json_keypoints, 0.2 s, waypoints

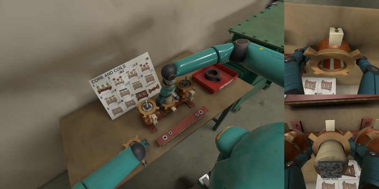R 508 -6 126, 8 -1 -100, -1 100 -1, 89, tips 0 -55 146, 12 50 147, -12 52 147. L 408 289 26, 37 1 -93, 0 100 1, 111, tips 0 65 145, 12 -63 147, -12 -64 147. Base. Camera 153 271 755, 60 -22 -77, -52 -84 -16
{"right": {"points": [499.0, -5.3, 245.8, 509.1, -60.9, 126.7, 507.6, 48.2, 125.6], "thumb": [0.0, -55.3, 145.6], "index": [11.5, 50.1, 146.9], "middle": [-11.5, 51.8, 146.7]}, "left": {"points": [363.8, 288.3, 137.3, 408.1, 355.0, 26.4, 408.6, 223.6, 25.5], "thumb": [0.0, 65.0, 145.1], "index": [11.5, -63.1, 146.6], "middle": [-11.5, -63.8, 146.6]}, "base": [0.0, 0.0, 0.000]}

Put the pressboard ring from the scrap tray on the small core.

{"right": {"points": [499.0, -5.3, 245.7, 509.4, -53.4, 126.5, 507.3, 40.9, 125.6], "thumb": [0.0, -46.8, 145.6], "index": [11.5, 43.6, 146.9], "middle": [-11.5, 44.3, 146.7]}, "left": {"points": [363.8, 288.3, 137.4, 408.1, 350.3, 26.4, 408.6, 228.2, 25.5], "thumb": [0.0, 59.0, 145.1], "index": [11.5, -58.6, 146.6], "middle": [-11.5, -59.3, 146.6]}, "base": [0.0, 0.1, 0.000]}
